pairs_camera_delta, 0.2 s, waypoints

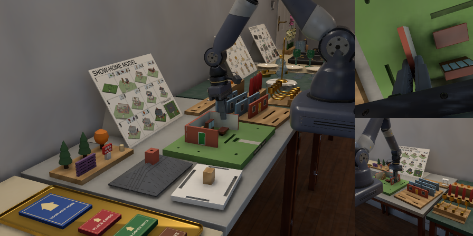R 175 -8 1461, 17 96 23, -48 28 -83, 7. Base. Camera 509, -1 -95 -30

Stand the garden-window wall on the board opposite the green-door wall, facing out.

position x=+0 y=+1 z=+0 rotation rx=+0.0 ry=+0.0 rz=-0.1 grip=+12 | base forward=+0 left=+0 turn_left=+0.0
